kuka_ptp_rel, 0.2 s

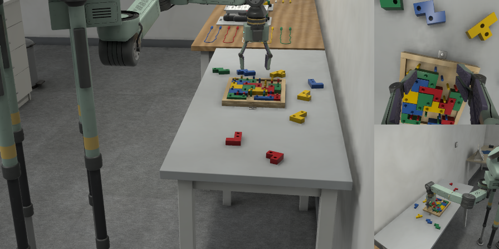R joints -65 106 88 99 73 90 -113, 718 121 75, -1 0 -100, 98 -21 -1, 78. Torso joints 571. Base. Camera 44 -1704 662, 21 90 -39, 97 -23 -2

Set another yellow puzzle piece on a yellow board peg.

PTP_REL {A1 4.07, A2 0.09, A3 2.88, A4 -9.97, A5 0.31, A6 0.19, A7 -5.99}
GRIP(79.1)
